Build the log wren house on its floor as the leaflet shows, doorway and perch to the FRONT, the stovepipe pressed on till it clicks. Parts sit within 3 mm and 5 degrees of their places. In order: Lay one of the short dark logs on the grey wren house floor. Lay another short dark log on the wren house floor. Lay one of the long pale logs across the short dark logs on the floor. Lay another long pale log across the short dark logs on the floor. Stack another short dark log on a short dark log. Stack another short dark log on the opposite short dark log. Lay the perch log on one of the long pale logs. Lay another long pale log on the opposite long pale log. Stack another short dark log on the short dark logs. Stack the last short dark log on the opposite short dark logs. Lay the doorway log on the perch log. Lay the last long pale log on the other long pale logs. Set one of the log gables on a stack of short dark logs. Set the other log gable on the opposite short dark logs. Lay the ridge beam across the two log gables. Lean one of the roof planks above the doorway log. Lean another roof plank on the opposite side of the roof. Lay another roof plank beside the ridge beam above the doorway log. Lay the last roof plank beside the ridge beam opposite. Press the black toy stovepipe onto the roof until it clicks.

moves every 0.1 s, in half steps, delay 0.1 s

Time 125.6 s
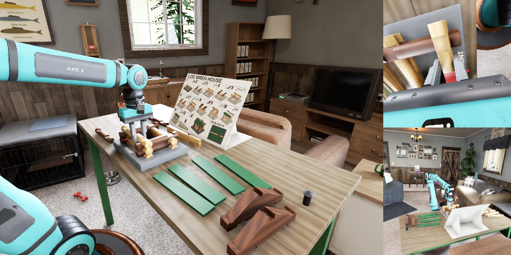C522 R448582426500600500423500436028

hold
hold
hold
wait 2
R498482499
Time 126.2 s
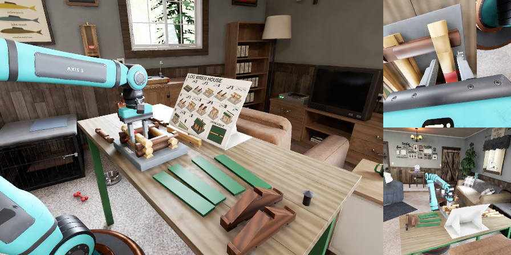C522 R448582426500600500423500436042

R497464503
R490450528
R483450558
R475464591
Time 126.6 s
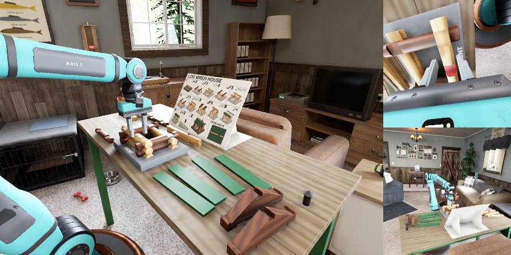C522 R447574431500600500423500436042

R469478609502500501505
R466490620
R465496621
R463500620
